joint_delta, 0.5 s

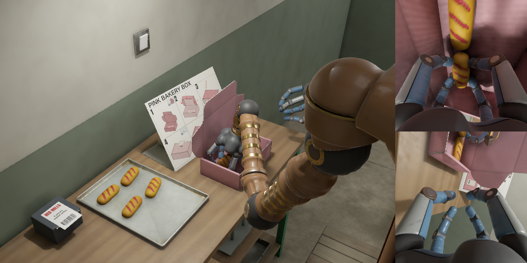R joints 84 41 -86 104 76 -57 4, 723 -300 1001, 57 60 -56, 79 -20 58, 42, tips 0 -31 179, 30 0 179, 0 30 179, -30 0 179. L joints -6 24 -26 87 -5 -101 97, 712 27 870, 25 15 -96, -36 -90 -24, 55, tips 0 36 178, 38 0 179, 0 -38 178, -39 0 179. Torso joints 461. Base. Camera -320 846 1936, 68 -46 -57, -56 -83 0

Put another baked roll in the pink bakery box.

R500500500500500500500501t500500499i500500500m500500500r500500500 L500500499500498501501526t500515501i511500500m500489501r490500500 B500500500
